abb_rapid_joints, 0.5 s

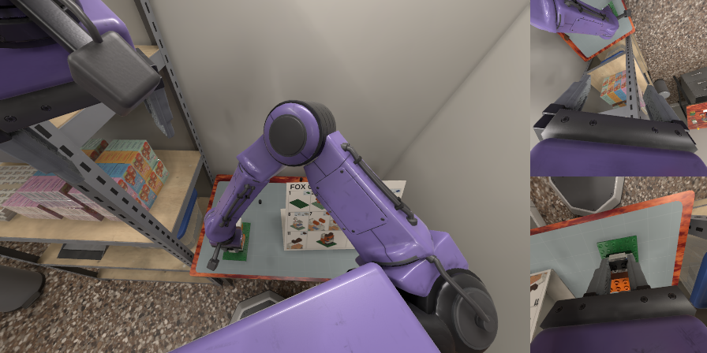R joints 121 -15 37 107 -48 -34 118, 354 22 92, 0 0 -100, 39 92 0, 31. L joints 161 27 78 98 87 135 -135, 328 79 620, 26 14 -96, -45 89 1, 94. Torso joints 826. Base. Camera 122 -25 756, 59 -21 -78, -34 -94 0
T_ROB_R: MoveAbsJ [121.5,-15.2,37.4,106.6,-48.4,-34.2,118.1], vmax, fine, tool0;
T_ROB_R: g_MoveTo 31.1;
T_ROB_L: MoveAbsJ [160.6,26.6,78.4,97.6,87.3,134.8,-135.4], vmax, fine, tool0;
T_ROB_L: g_MoveTo 94.0;
Set_torso [825.8];
Set_base [0.0,0.0,0.0];

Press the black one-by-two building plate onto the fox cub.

T_ROB_R: MoveAbsJ [118.7,-14.0,37.5,106.0,-52.9,-35.1,120.6], vmax, fine, tool0;
T_ROB_R: g_MoveTo 0.0;
T_ROB_L: MoveAbsJ [160.6,26.7,78.5,97.8,87.3,134.8,-135.3], vmax, fine, tool0;
Set_base [-0.1,0.0,0.0];
